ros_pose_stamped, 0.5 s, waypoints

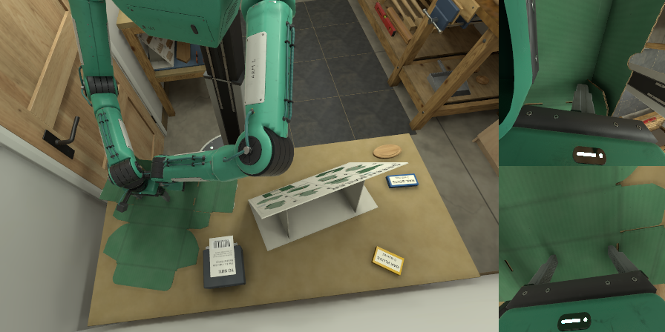R 497 -63 15, 1 0 -100, 23 -97 0, 100. L 389 30 24, -29 -6 -95, -93 -21 30, 0. Base. Camera 668 437 876, -42 -20 -89, -33 94 -6
right_pose: {position: {x: 0.4967, y: -0.0630, z: 0.0148}, orientation: {x: -0.993, y: -0.116, z: -0.003, w: 0.000}}
right_gripper: {position: 0.0995}
left_pose: {position: {x: 0.3892, y: 0.0300, z: 0.0238}, orientation: {x: 0.772, y: -0.617, z: -0.095, w: 0.116}}
left_gripper: {position: 0.0000}
base: {forward: 0.0000, left: 0.0000, turn_left: 0.000}

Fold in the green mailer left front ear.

right_pose: {position: {x: 0.4945, y: -0.0647, z: 0.0040}, orientation: {x: -0.993, y: -0.121, z: 0.000, w: -0.001}}
right_gripper: {position: 0.1000}
left_pose: {position: {x: 0.4014, y: 0.0312, z: 0.0769}, orientation: {x: 0.780, y: -0.624, z: -0.029, w: 0.034}}
left_gripper: {position: 0.0005}
base: {forward: 0.0003, left: -0.0003, turn_left: 0.000}
